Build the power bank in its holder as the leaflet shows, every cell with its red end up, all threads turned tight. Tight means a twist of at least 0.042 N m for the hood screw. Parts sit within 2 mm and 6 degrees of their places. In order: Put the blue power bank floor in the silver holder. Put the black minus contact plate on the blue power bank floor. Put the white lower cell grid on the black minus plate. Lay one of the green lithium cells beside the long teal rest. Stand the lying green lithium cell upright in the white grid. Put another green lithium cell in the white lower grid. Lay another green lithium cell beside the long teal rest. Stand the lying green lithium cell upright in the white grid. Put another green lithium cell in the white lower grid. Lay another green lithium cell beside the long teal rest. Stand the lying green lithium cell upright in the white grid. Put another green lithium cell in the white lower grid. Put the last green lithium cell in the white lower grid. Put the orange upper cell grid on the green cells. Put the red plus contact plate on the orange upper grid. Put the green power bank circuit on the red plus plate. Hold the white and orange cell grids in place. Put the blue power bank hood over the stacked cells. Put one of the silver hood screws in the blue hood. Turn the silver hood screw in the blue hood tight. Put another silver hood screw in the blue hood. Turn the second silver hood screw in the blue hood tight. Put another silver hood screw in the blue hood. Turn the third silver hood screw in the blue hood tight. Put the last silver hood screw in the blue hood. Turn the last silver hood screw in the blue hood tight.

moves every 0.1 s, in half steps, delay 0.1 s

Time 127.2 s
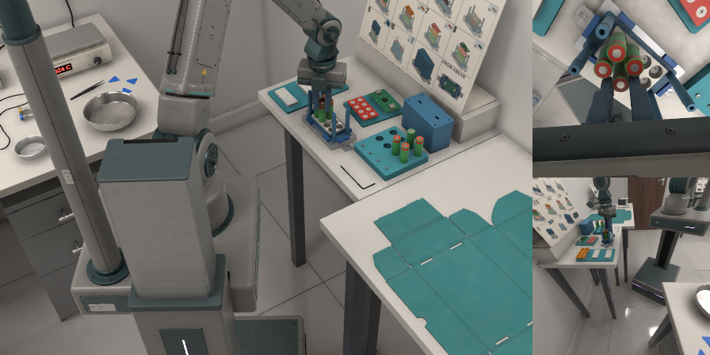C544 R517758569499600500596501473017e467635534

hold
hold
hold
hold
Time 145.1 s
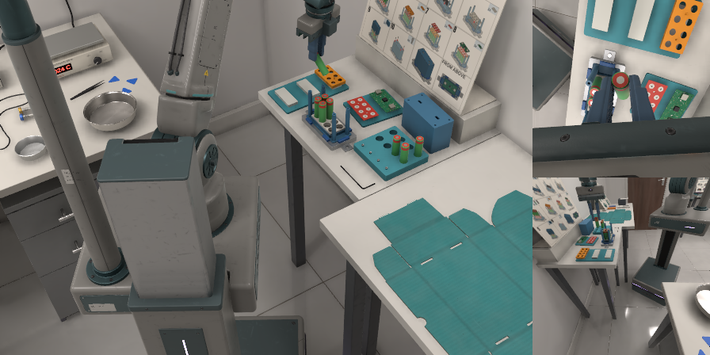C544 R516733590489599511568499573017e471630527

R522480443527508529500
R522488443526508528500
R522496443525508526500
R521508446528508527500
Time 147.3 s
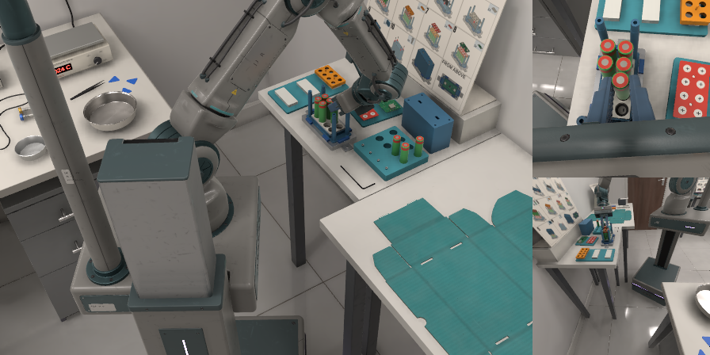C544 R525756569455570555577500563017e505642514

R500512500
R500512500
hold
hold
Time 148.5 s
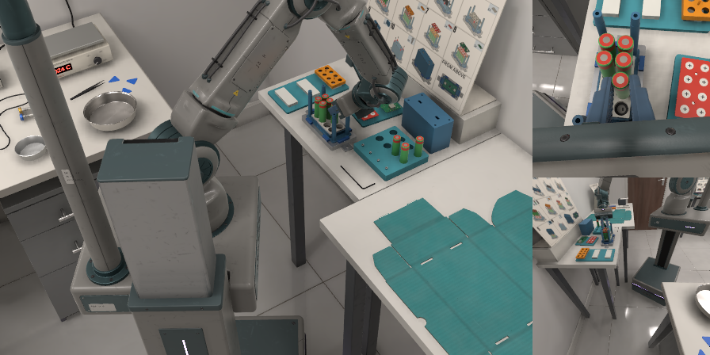C544 R525758569455570555577500563017e506644514

hold
hold
hold
hold
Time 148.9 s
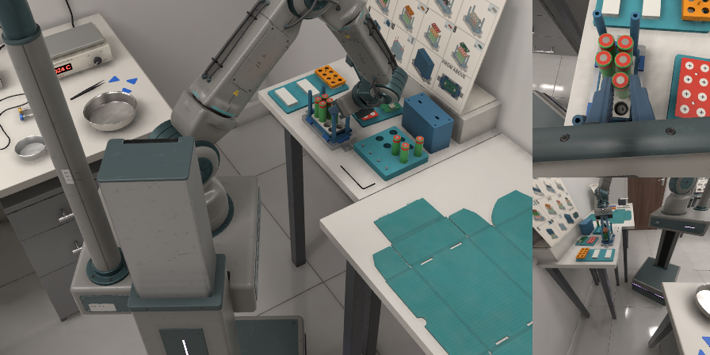C544 R525758569455570555577500563017e506644514

hold
hold
hold
R500502500500500500510
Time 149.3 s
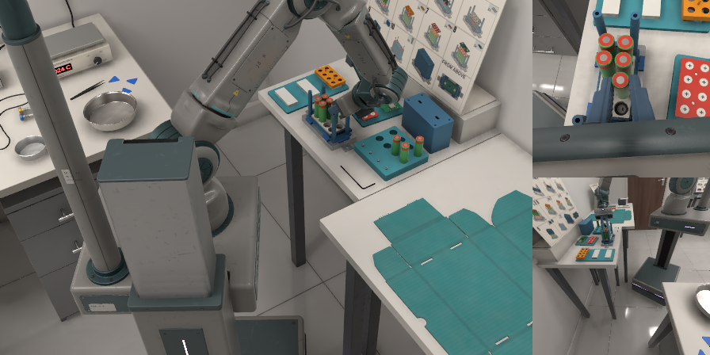C544 R525758569455571555577500563017e506644514

R500502500500500500504
hold
hold
R500494500
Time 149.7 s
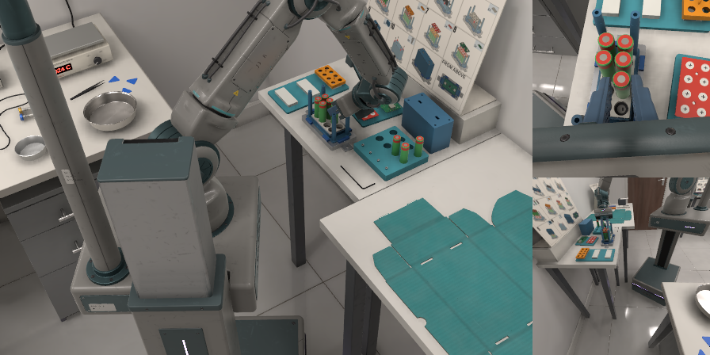C544 R525758569455571555577500563021e506644515

R500482500
R499470498
R501460497497502499500
R507460492493506494500
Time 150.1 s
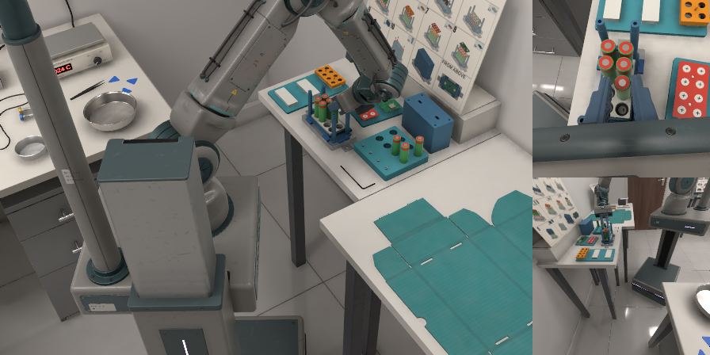C544 R525752568456571555578500563021e503640513

R522466481487512491500
R536478468481518487503
R545486459475522485500
R548492456473524484500
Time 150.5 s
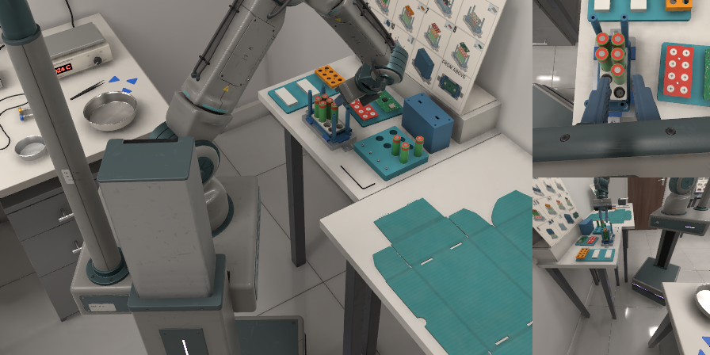C544 R532747563469581549585500553024e496633511

R550496455473524484500
R551500454472524487504
R551504454472524487500
R550506455470524488500e482504528
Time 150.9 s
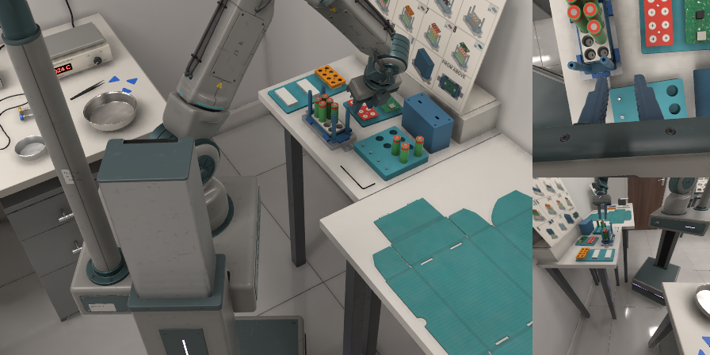C544 R543747553485592536593500537028e491631513

R550508455471524489500e486510535
R550510457470524492500
R550514457470524492500
R545518459471522494500
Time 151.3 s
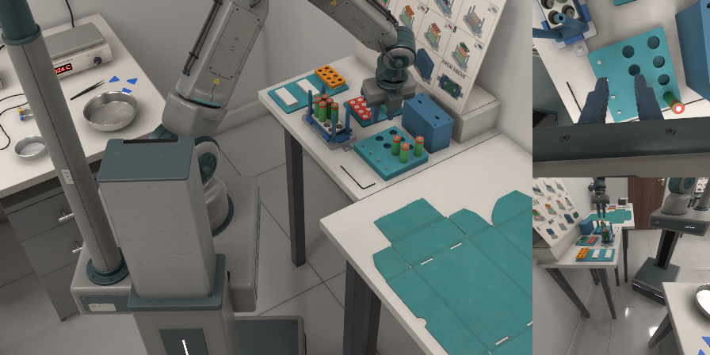C544 R554749544496598517598500521028e489634520

R537522465474520497500
R528524474479516497500
R516520486486510498500
R506514493491506500500
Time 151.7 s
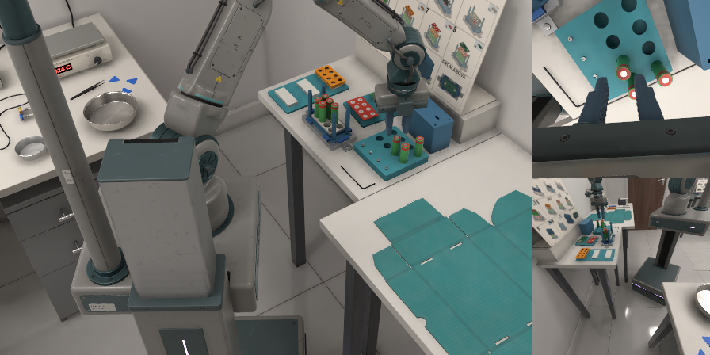C544 R560754539500600502600500509028e491641528

hold
R500504500
hold
hold
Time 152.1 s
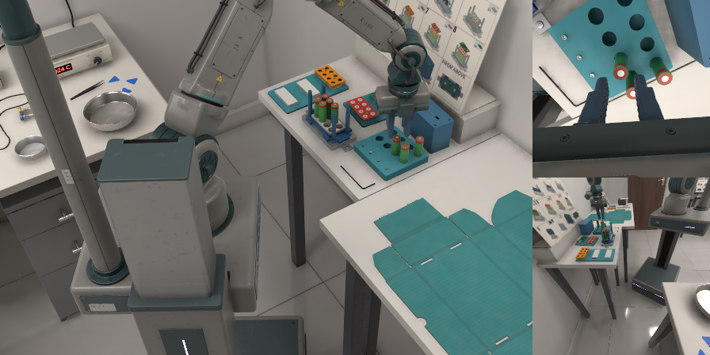C544 R560755538500600500600500508028e491642529

hold
R500512500
R500526500
R500532500
R500528500
